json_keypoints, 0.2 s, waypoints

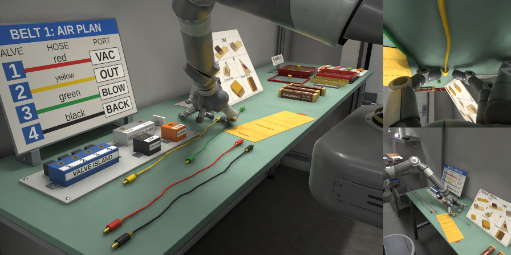R 677 -407 10, 20 -63 -75, 98 18 11, 22, tips 0 -24 158, 30 123 158, 0 21 160, -30 125 157. Camera 14 598 406, 58 -75 -34, -79 -61 1
{"arm": {"points": [653.3, -331.0, 100.2, 656.5, -410.4, 7.8, 697.9, -402.8, 12.4], "thumb": [0.0, -24.4, 158.4], "index": [30.3, 123.2, 158.4], "middle": [0.0, 21.3, 160.1], "ring": [-30.3, 124.6, 157.1]}}

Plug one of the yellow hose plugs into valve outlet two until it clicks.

{"arm": {"points": [652.6, -331.3, 98.3, 656.3, -410.6, 5.8, 698.2, -402.6, 10.5], "thumb": [0.0, -24.7, 158.7], "index": [30.3, 126.0, 155.6], "middle": [0.0, 21.5, 160.2], "ring": [-30.3, 125.2, 156.7]}}
